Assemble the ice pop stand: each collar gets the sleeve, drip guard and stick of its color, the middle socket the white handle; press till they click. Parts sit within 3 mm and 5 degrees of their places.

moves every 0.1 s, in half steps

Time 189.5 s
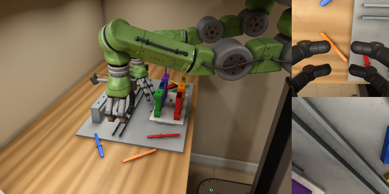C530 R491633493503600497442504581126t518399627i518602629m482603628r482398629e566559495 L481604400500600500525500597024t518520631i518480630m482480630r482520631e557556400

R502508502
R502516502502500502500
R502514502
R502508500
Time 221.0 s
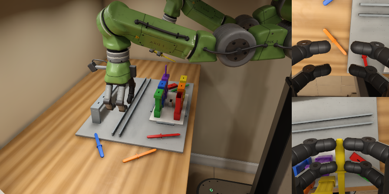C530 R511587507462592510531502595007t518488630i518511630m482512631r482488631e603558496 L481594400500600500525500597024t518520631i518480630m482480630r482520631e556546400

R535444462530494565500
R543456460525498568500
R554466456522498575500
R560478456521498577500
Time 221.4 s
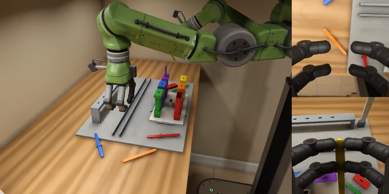C530 R520577498422557524529498596007t518488630i518511630m482512631r482488631e636565500 L481594400500600500525500597024t518520631i518480630m482480630r482520631e556546400

R562490456520496573500
R560500456517494570500
R562510454515494562500
R563520450513496552500
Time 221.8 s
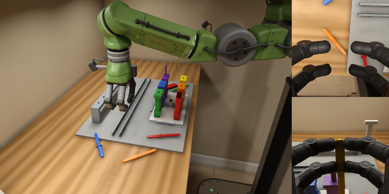C530 R533576488404511525525498597007t518488630i518511630m482512631r482488631e648565525 L481594401500600500525500597024t518520631i518480630m482480630r482520631e556546400

R551528460508498535500
R531536475501500516500
R518530488
hold
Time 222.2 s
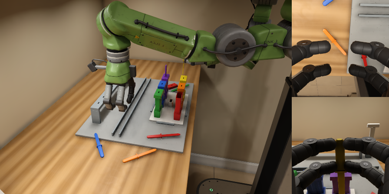C530 R539581484403500525525500597007t518488630i518511630m482512631r482488631e636568534 L480594400500600500525500597024t518520631i518480630m482480630r482520631e556546400

hold
hold
hold
hold
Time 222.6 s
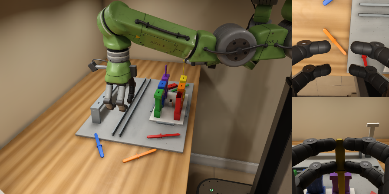C530 R539581484403500525525500597007t518488630i518511630m482512631r482488631e636568534 L481594400500600500525500597024t518520631i518480630m482480630r482520631e556546400

R500502500
hold
Rt500504498m500489494
hold
hold
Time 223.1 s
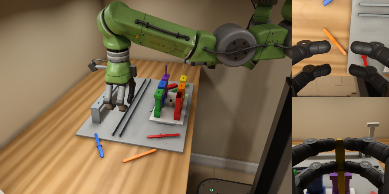C530 R539581484403500525525500597007t518488630i518511630m482512631r482488631e636568534 L481594400500600500525500597024t518520631i518480630m482480630r482520631e556546400

R503502497498498500500
R505506495498496498500
R505512497
R504514499
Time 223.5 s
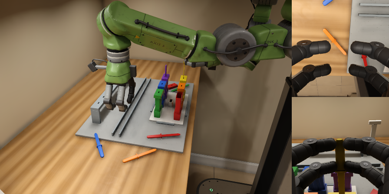C530 R539583483403501523523500597007t518488630i518511630m482512631r482488631e636568535 L481594400500600500525500597024t518520631i518480630m482480630r482520631e556546400

R502514500
R502512498
R502506498
hold
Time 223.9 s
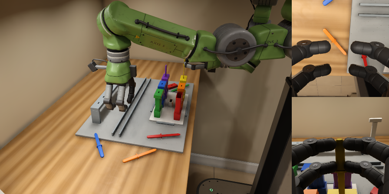C530 R539586483403501523523500597007t518488630i518511630m482512631r482488631e636568534 L481594400500600500525500597024t518520631i518480630m482480630r482520631e556546400

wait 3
R504498499
hold
hold
R502498500
hold
R502502500
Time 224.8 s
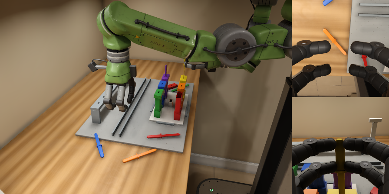C530 R539585483403501523523500597007t518488630i518511630m482512631r482488631e636568534 L481594400500600500525500597024t518520631i518480630m482480630r482520631e556546400

R502520500
R502538500
R502550500
R502554500
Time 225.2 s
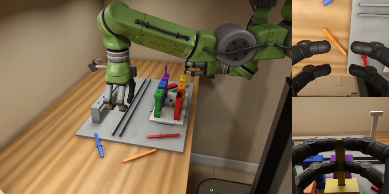C530 R539594483403501523523500597007t518488630i518511630m482512631r482488631e635570533 L481594400500600500525500597024t518520631i518480630m482480630r482520631e556546400

R502544500
R504532499
R504518499
R502508500
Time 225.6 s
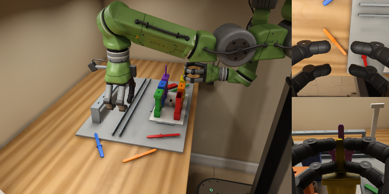C530 R539600483403501523523500597007t518488630i518511630m482512631r482488631e634572531 L481594400500600500525500597024t518520631i518480630m482480630r482520631e556546400

hold
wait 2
Rt500502499i500495497m500494497r500506497
Rt500500499i500499500m500499500r500501500
Rt500499500i500501500m500501500r500499500
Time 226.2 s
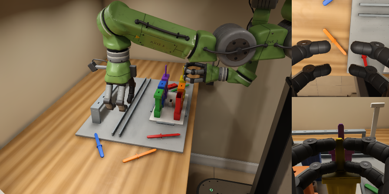C530 R539601483403501523523500597007t518488630i518511630m482512631r482488631e634572531 L481594400500600500525500597024t518520631i518480630m482480630r482520631e556546400

Rt500498500i500502500m500502500r500498500
Rt500497500i500503500m500503500r500497500
Rt500496500i500505500m500505500r500495500
Rt500497501
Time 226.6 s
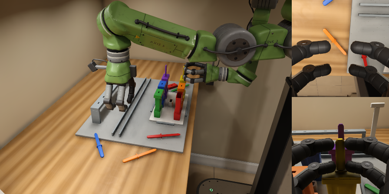C530 R539601483403501523523500597013t518485630i518514630m482515631r482485631e634572531 L481594400500600500525500597024t518520631i518480630m482480630r482520631e556546400

hold
Ri500502501r500499500
Ri500501500
R500500500
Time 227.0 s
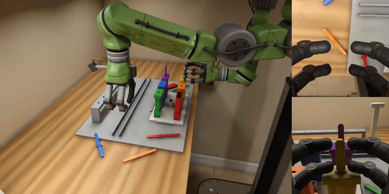C530 R539601483403501523523500597018t518483631i518517631m482518631r482482631e634572531 L481594400500600500525500597024t518520631i518480630m482480630r482520631e556546400

R494500501502502502500
R492500502503502503500
hold
R502500498
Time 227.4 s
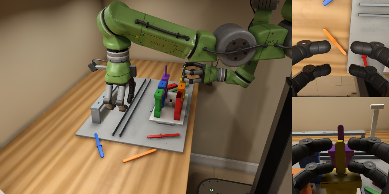C530 R538601483403499524524500597018t518483631i518517630m482518631r482482631e635572530 L481594400500600500525500597024t518520631i518480630m482480630r482520631e556546400

hold
hold
Rt500505500i500495501m500495500r500505500
hold
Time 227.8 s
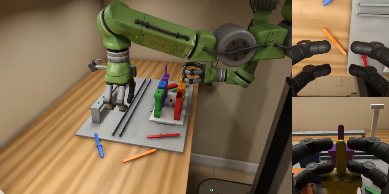C530 R538601483403499524524500597014t518485631i518515631m482516631r482484631e635572530 L481594400500600500525500597024t518520631i518480630m482480630r482520631e556546400

Rt500505500i500495500m500495500r500505500
Rt500503500i500494500m500494500r500505500
Rt500501498i500495497m500495497r500505497
Rt500507494i500486491m500486491r500514491
